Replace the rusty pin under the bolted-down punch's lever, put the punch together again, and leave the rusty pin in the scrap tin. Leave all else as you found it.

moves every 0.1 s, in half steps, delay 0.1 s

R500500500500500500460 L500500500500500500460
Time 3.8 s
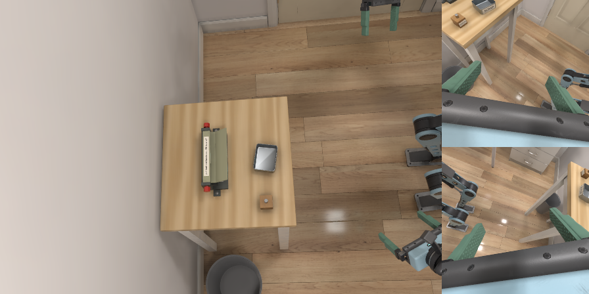C569 R583802445499566425417457464110e631812525 L577798297462565566589506546110e656811246

R496502498500500500460 L498502504500500500460
R490502494500502498460 L492504508500502500460
R472506485500504492460 L477510523500506500460
R451512473500508488463 L459516543500512498460
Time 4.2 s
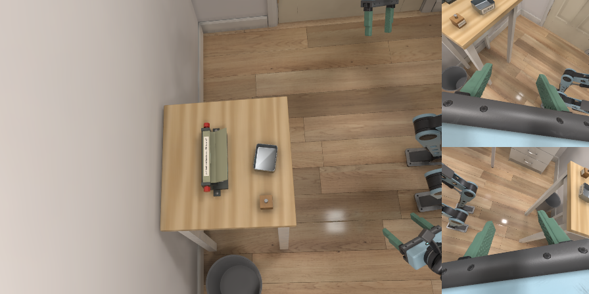C569 R582802444499566425416458464066e630812525 L575799298463565566589506545069e655811246

R431520460498512484500 L443522561502516498500e421516524
R417522454498514480500 L434526570502516498500e403532542
R411522452499516478500 L432530576502518498500
R411522450499516478500 L432528576502518498500
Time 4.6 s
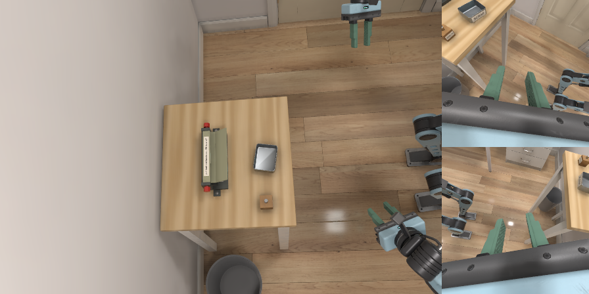C569 R566806435502566425409470472036e617815516 L563804312472565570594504534036e640814251

R413524450500516480500 L434528574500518498500
R413524450500516480500 L432528574500518498500
R413524452498516480500 L432528574502518498500
R413524452498516480500 L432528574502518498500
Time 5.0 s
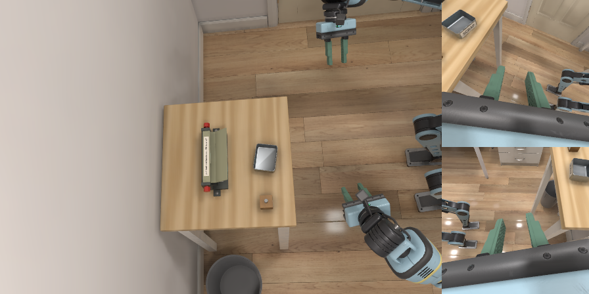C569 R548811425504565424403485482036e602817503 L548810328484565574598502520036e620818264

R419520454498514480500 L438526569502516498500
R431518460498512484500 L449524559502514498500
R451512473500510488500 L463516541500510500500
R472506485500506494500 L479508522500506500500
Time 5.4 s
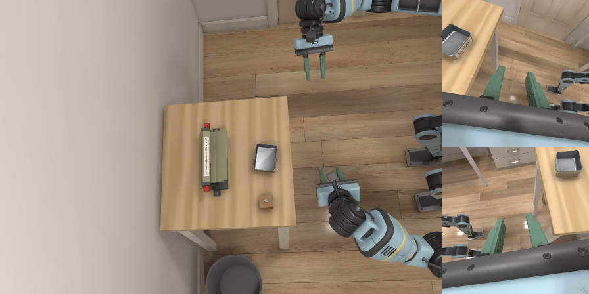C569 R531816415506565424400499492036e590814487 L535816342494564576600500507036e603817280

R488502494500504498500 L492502508
L498502502
hold
R500500502
hold
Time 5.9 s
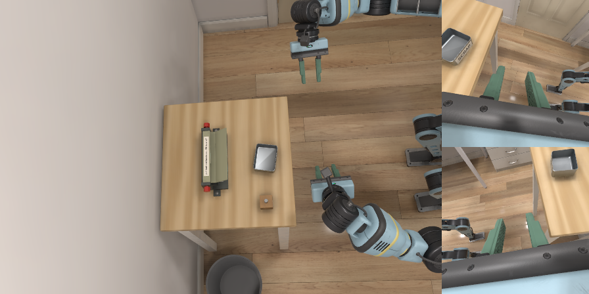C569 R530816414505565424400500493036e589814486 L534816343495564576600500506036e602816282

hold
B501500500
B506501500
B515504499
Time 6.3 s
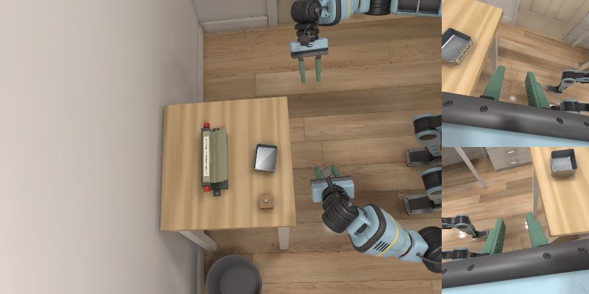C569 R529816414505565424400500494036e589814486 L534816343495564576600500507036e602816282

B525506498
L494504498 B535509497
B544511497
B551512496
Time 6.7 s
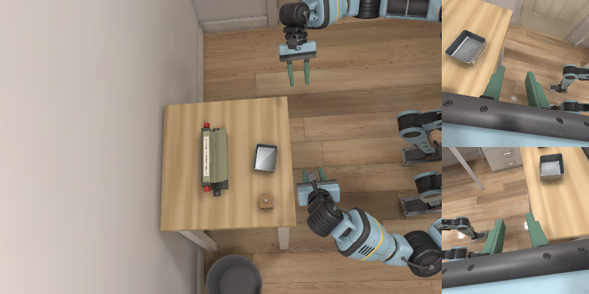C569 R518816412504565424400500494036e580814484 L522816341495564576600500506036e592816279

B557513495
B561514495
B564516495
B566516495
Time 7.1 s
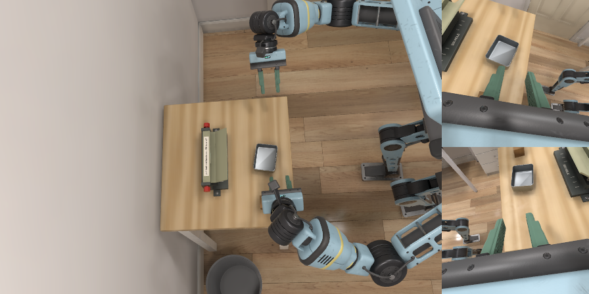C569 R490816406503565424400500496036e551814476 L493816335497564576600500504036e560816272

B566516495
B565515495
B562515495
B556514496
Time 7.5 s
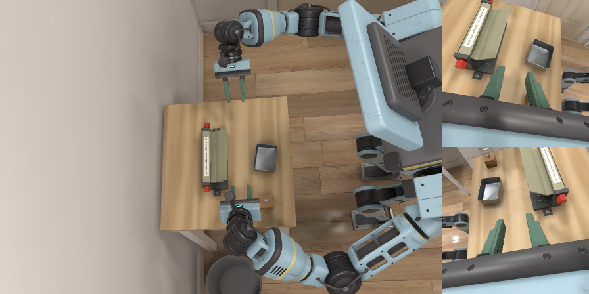C569 R466816401502565424400500497036e531814472 L468816330498564576600500503036e537816267

B550512496
B543510497
B535508497
B525506498
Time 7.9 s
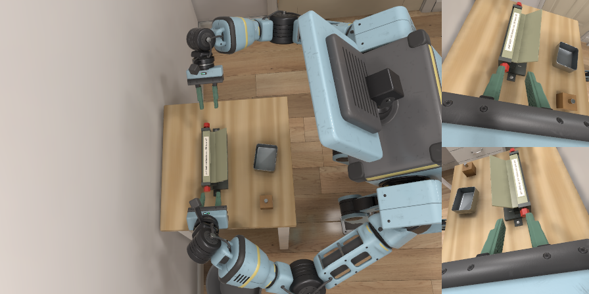C569 R443816397502565424400500498036e507814466 L444816326499564577600500502036e510816261

B515504499
hold
hold
hold
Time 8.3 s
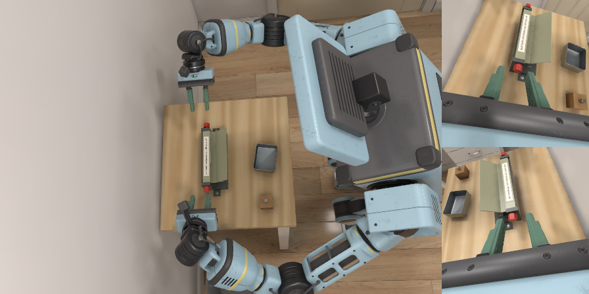C569 R440816396501565424400500498036e503814465 L441816325499564577600500502036e506816260

hold
hold
hold
hold
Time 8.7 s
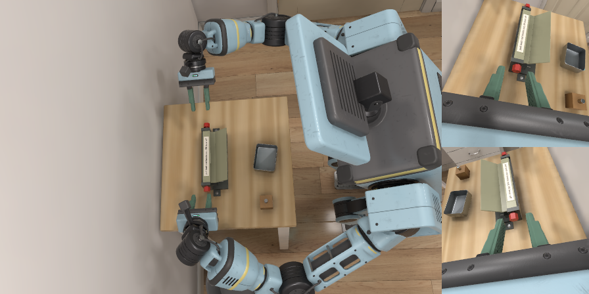C569 R440816396501565424400500498036e503814465 L441816325499564577600500502036e506816260

R500504498 L500504502
R502510494 L502510506
R504526486 L504524516
R507542478502500498500 L505538524
R509552472 L505548528500502500500
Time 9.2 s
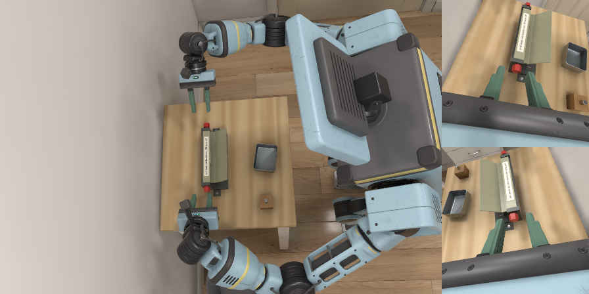C569 R441819395501565424400500499036e504815465 L441819326499564577600500502036e507818260

R507552470 L505550530
R505544474 L505542526
R504532480 L504532520
R502520488 L502518512
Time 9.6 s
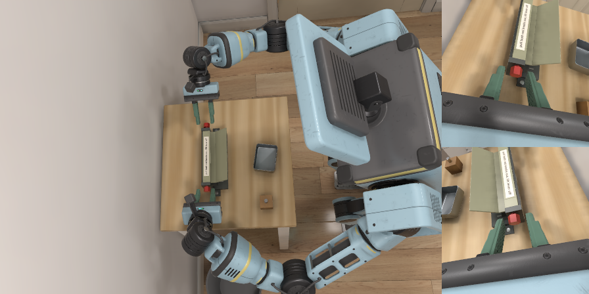C569 R442829389502565424400501498036e505821463 L443829333499564577600500501036e508823263

R500510494 L500508506
hold
hold
R500500500500502500464 L500500500498500500464
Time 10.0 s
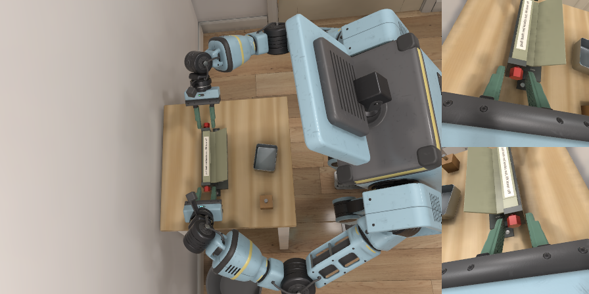C569 R442832387502565424400501498036e505822462 L443831334499564577600500501036e509824263

hold
hold
hold
hold
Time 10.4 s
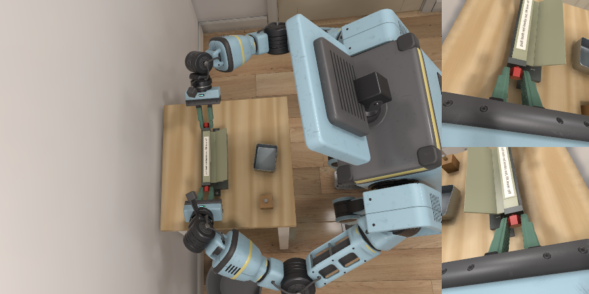C569 R443832387501565424400501499020e506822462 L443831334499565576600500501020e508824263

hold
R498500504 L500500498
R498500506 L500500496
R498500512502500500500 L500502490
R500500518 L498502484
R499502522 L499502478
R499502524 L499502476
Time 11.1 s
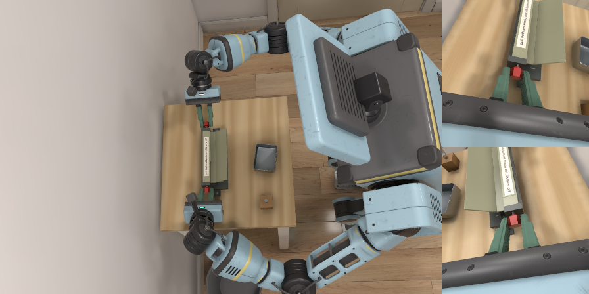C569 R443832388502565424400501499019e506822463 L443831333499565576600500501020e509824263

R498502520 L498500480
L500500486
R498500508 L500500492500500500500
hold
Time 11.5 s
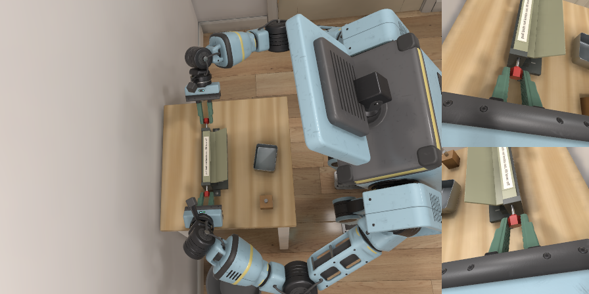C569 R443832391502565424400501498019e507822464 L443831330499565576600500501020e510824261

hold
hold
R500500504500502500516 L498500496500500500516
hold
L500500498
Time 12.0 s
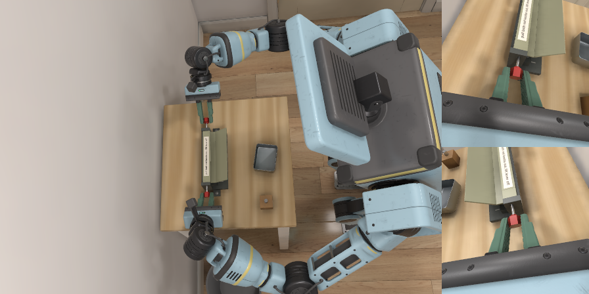C569 R443832392502565424400501499026e507822465 L443831329499564577600500501029e510824261

hold
hold
hold
R500496500 L500498500
R500490502500500502500 L500492498
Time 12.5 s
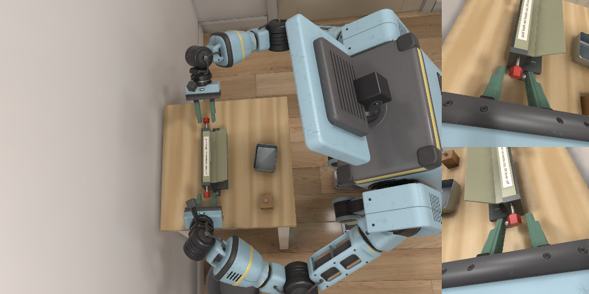C569 R442832392501565424400501499035e507822465 L443831329499564577600500501036e510824261

R502476502502500506500 L500478498
R508464502504500510500 L502466500
R516462496506502518500 L506460502
R522470491505504524500 L508458506
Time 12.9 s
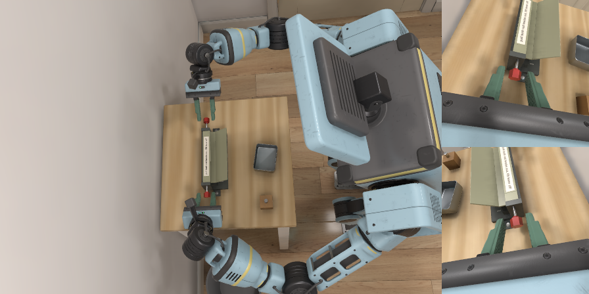C569 R443827392499566425400497499035e507820466 L443827329499564576600500501036e509822261

R528480485507504528500 L512462510
R533486479509504532500 L514470512
R537488477509504534500 L510480510
R537488477509502534500 L506488506
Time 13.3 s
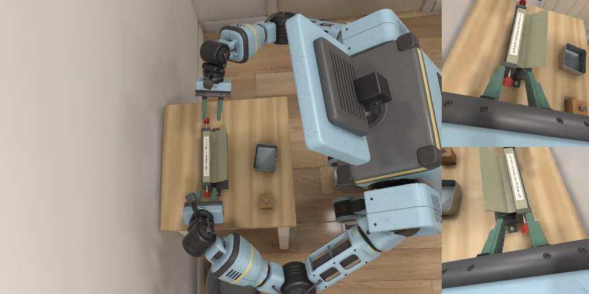C569 R449822389482568429403476501035e511821472 L445819331499564576600500501036e508819260

R535488477509502534500
R531490475509504534488
R527496469507504534500
R521502462507504532500
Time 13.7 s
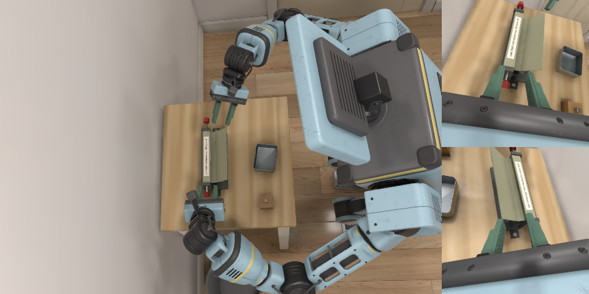C569 R457820384463566434412452501032e514822475 L446818332499564576600500501036e507819260

R515508456509504532500
R509512450509504534500
R507514450507504532500
R503514454507504528500
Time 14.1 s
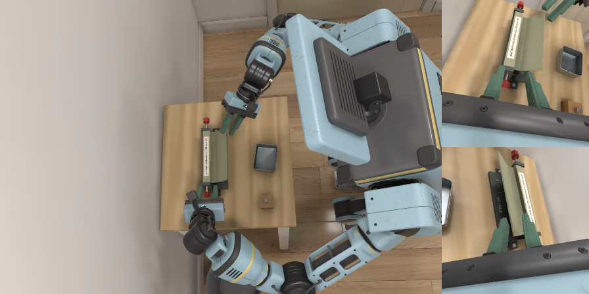C569 R460821375445558439427431500023e514826471 L446818332499564576600500501036e507819260

R495516460505502522500
R485518464504502514500
R477520469
R473520475
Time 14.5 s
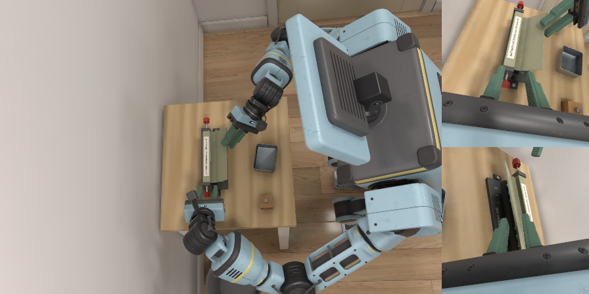C569 R459825365435550443440420498023e512833462 L446818332499564576600500501036e507819260

R478514483500500502500
R488508490
R496504496500500500500
hold
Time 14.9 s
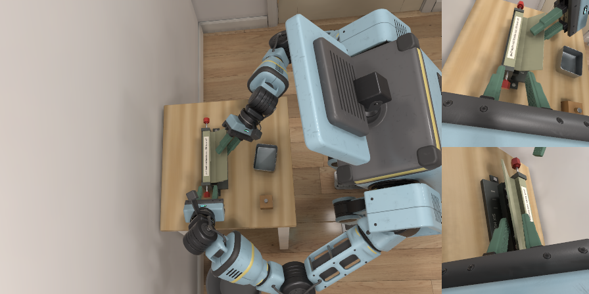C569 R455828361435549443441419498023e511834459 L446818332499564576600500501036e507819260

hold
R500500500500500500476
hold
hold
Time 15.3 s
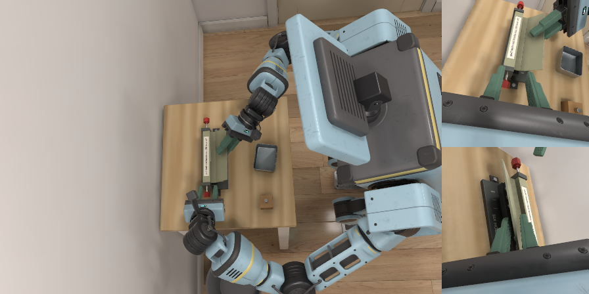C569 R455828361435549443441419498003e511834459 L446818332499564576600500501036e507819260

hold
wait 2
R500498500
R500494500
R500484500
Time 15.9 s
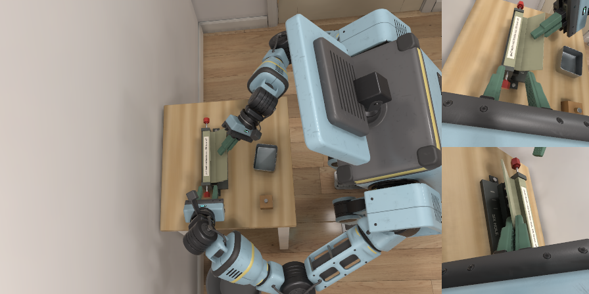C569 R455827361435549443441420498003e511833459 L446818332499564576600500501036e507819260

R502474502
R504468506500498502500
R508468514500496502500
R521476539500488502500 L500500504
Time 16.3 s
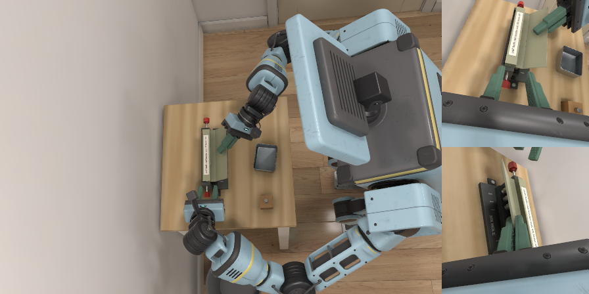C569 R455823362435550442440420498003e509831459 L446818332499564577600500501036e507819260

R535486561498480502500 L500500510500500500488
R542496579498476502500 L501502528
R548502585500472500500 L503506548
R544510587500470500500 L504510566
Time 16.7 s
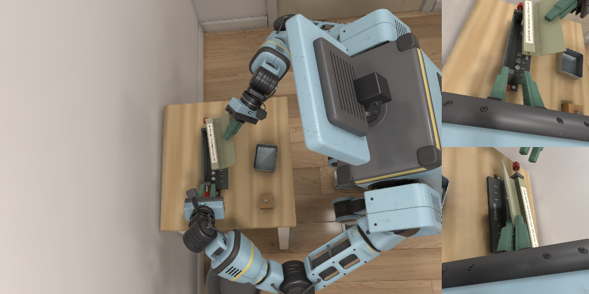C569 R463821376445549433442419489003e521824481 L446818336500564576600500501024e506819263

R536520587500472500500 L504510578500500498500
R524534587500474502500 L504512584
R512546582500474502500 L502512586
R504552578500476500500 L504512586e483508556
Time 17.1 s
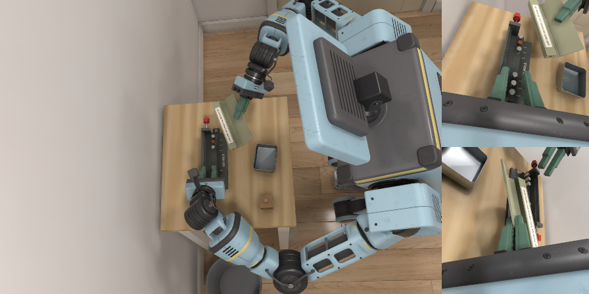C569 R470826394460549423445420477003e539815497 L447821353500564576600499500024e502821273

R500548568500478500500 L504510582e485506556
R499534548500484502500 L502510572e487502550
R499520528500490502500 L503508558e489498540
R502510512 L503504536500500500500e493500526
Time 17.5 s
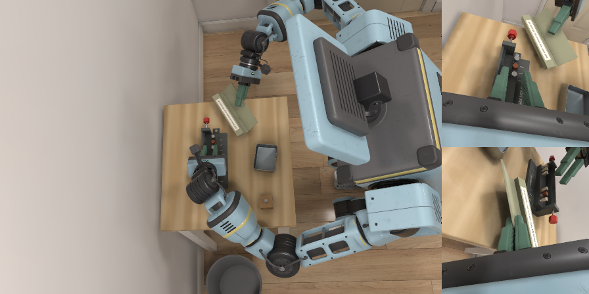C569 R470835406471549418449420470003e545813500 L447823368500565576600499500024e500821282

R500502504 L502502518
L500502506
R500498500
R500500500498500500500
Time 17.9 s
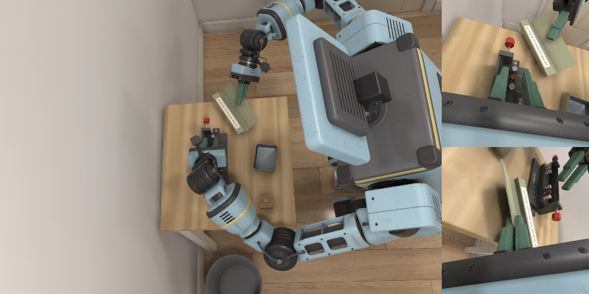C569 R470836408472550418449420469003e546813501 L447823373500565576600499500024e499821285

hold
hold
L500504502500500500497
L502508506
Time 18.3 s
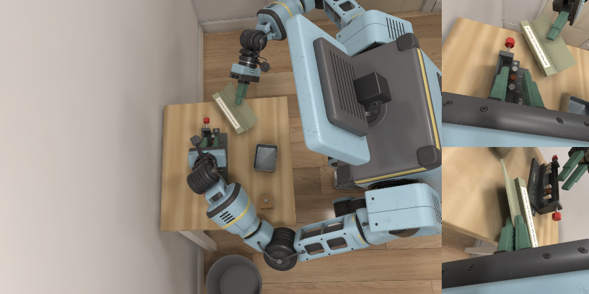C569 R470836408472549418449420469003e546814501 L447823373500565576600499500024e499822285

L502520514
L502530518500500502500
L502534514
L502530506
